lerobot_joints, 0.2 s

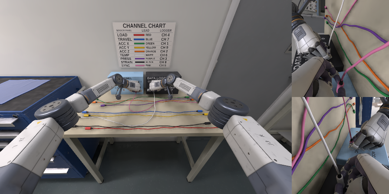R joints 87 15 -86 41 116 -39 -97, 824 -61 41, 73 3 -69, -4 100 0, 2, tips 19 35 106, 19 60 108, 6 45 63, -10 43 56, -21 41 51. L joints 85 19 -81 47 108 -42 -91, 809 77 41, 70 -2 -71, 4 100 0, 3, tips 18 -34 106, 18 -58 108, 6 -45 63, -10 -43 56, -22 -41 51. Torso joints 552. Base. Head 0 34. Camera 135 0 433, 83 0 -55, 0 -100 0
{"right_j1.pos": 87.1, "right_j2.pos": 15.1, "right_j3.pos": -86.3, "right_j4.pos": 41.4, "right_j5.pos": 115.7, "right_j6.pos": -39.0, "right_j7.pos": -96.7, "right_grip.pos": 2, "right_thumb_x.pos": 19.3, "right_thumb_y.pos": 35.4, "right_thumb_z.pos": 105.8, "right_index_x.pos": 19.5, "right_index_y.pos": 59.8, "right_index_z.pos": 107.6, "right_middle_x.pos": 6.4, "right_middle_y.pos": 44.6, "right_middle_z.pos": 62.7, "right_ring_x.pos": -9.8, "right_ring_y.pos": 43.3, "right_ring_z.pos": 55.9, "right_little_x.pos": -21.4, "right_little_y.pos": 41.3, "right_little_z.pos": 50.7, "left_j1.pos": 85.2, "left_j2.pos": 19.0, "left_j3.pos": -80.9, "left_j4.pos": 47.3, "left_j5.pos": 107.7, "left_j6.pos": -42.2, "left_j7.pos": -91.3, "left_grip.pos": 3, "left_thumb_x.pos": 18.0, "left_thumb_y.pos": -33.6, "left_thumb_z.pos": 106.3, "left_index_x.pos": 18.3, "left_index_y.pos": -58.0, "left_index_z.pos": 107.9, "left_middle_x.pos": 6.4, "left_middle_y.pos": -44.7, "left_middle_z.pos": 62.8, "left_ring_x.pos": -10.2, "left_ring_y.pos": -42.9, "left_ring_z.pos": 55.9, "left_little_x.pos": -21.8, "left_little_y.pos": -41.4, "left_little_z.pos": 51.1, "t1.pos": 551.6, "forward.pos": 0.0, "left.pos": 0.0, "turn_left.pos": 0.0, "pan.pos": 0.0, "tilt.pos": 33.7}

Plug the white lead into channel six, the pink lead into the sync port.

{"right_j1.pos": 86.6, "right_j2.pos": 12.5, "right_j3.pos": -84.8, "right_j4.pos": 35.7, "right_j5.pos": 116.9, "right_j6.pos": -40.8, "right_j7.pos": -100.0, "right_grip.pos": 0, "right_thumb_x.pos": 20.3, "right_thumb_y.pos": 52.4, "right_thumb_z.pos": 96.3, "right_index_x.pos": 22.1, "right_index_y.pos": 43.8, "right_index_z.pos": 98.1, "right_middle_x.pos": 6.3, "right_middle_y.pos": 44.6, "right_middle_z.pos": 62.7, "right_ring_x.pos": -10.0, "right_ring_y.pos": 43.5, "right_ring_z.pos": 55.6, "right_little_x.pos": -21.2, "right_little_y.pos": 41.5, "right_little_z.pos": 51.7, "left_j1.pos": 84.9, "left_j2.pos": 17.7, "left_j3.pos": -80.1, "left_j4.pos": 44.6, "left_j5.pos": 108.4, "left_j6.pos": -42.8, "left_j7.pos": -93.3, "left_grip.pos": 0, "left_thumb_x.pos": 18.9, "left_thumb_y.pos": -52.6, "left_thumb_z.pos": 94.3, "left_index_x.pos": 22.3, "left_index_y.pos": -40.0, "left_index_z.pos": 95.9, "left_middle_x.pos": 6.4, "left_middle_y.pos": -44.7, "left_middle_z.pos": 62.7, "left_ring_x.pos": -10.5, "left_ring_y.pos": -43.3, "left_ring_z.pos": 56.3, "left_little_x.pos": -21.1, "left_little_y.pos": -40.6, "left_little_z.pos": 52.0, "t1.pos": 551.7, "forward.pos": 0.0, "left.pos": -0.2, "turn_left.pos": 0.0, "pan.pos": 0.2, "tilt.pos": 33.8}
